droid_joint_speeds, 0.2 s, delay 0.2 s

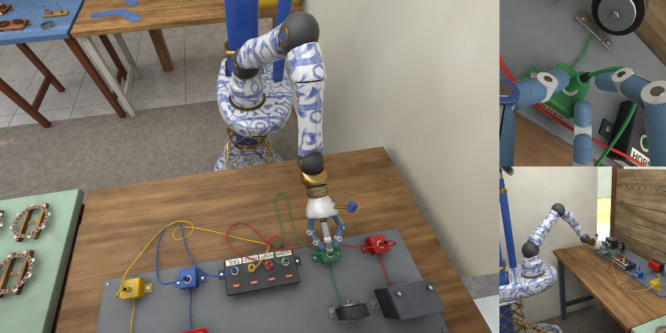R joints -30 43 -13 104 10 -24 85, 709 194 83, 84 15 -52, 25 -96 13, 28, tips 0 -23 146, 18 11 146, -19 11 146. Torso joints 479. Base. Camera 836 -33 764, -52 2 -85, 7 100 -2

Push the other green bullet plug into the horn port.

[-0.37, -0.82, -0.30, 0.49, 0.20, 0.68, -0.36, 0.73, 0.000, -0.024, 0.002, 0.003, 0.011, -0.007, -0.027, 0.018, 0.000, 0.000, 0.000, 0.000, 0.00]
